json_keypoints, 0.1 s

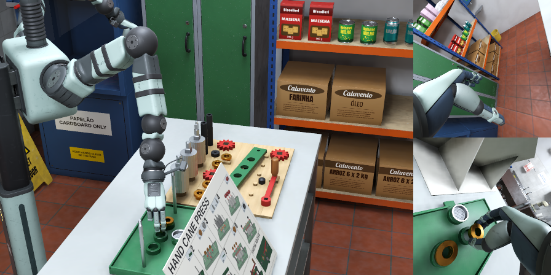R 158 -632 65, -2 -1 -100, -44 -90 2, 29, tips 12 17 104, 20 58 105, 5 59 106, -8 36 47. L 489 275 247, 0 0 -100, -100 0 0, 81, tips 13 10 103, 18 -89 104, 3 -89 105, -11 -90 102. Base. Camera -357 -1832 1013, 43 77 -47, 87 -50 -3
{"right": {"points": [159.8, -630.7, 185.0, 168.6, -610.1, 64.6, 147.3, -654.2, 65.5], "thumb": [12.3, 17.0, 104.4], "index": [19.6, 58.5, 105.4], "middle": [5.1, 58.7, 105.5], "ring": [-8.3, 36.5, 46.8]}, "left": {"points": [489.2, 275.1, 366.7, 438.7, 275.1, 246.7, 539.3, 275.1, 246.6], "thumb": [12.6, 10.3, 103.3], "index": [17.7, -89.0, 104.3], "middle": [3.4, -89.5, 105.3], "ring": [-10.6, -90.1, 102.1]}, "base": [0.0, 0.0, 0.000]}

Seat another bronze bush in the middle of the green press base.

{"right": {"points": [158.1, -631.1, 183.1, 163.7, -617.1, 62.8, 148.7, -647.7, 63.4], "thumb": [13.3, 34.7, 100.4], "index": [18.6, 50.7, 103.7], "middle": [4.9, 49.8, 102.7]}, "left": {"points": [489.6, 274.8, 366.5, 439.1, 274.7, 246.6, 539.7, 274.7, 246.4]}, "base": [-0.1, -0.2, 0.000]}
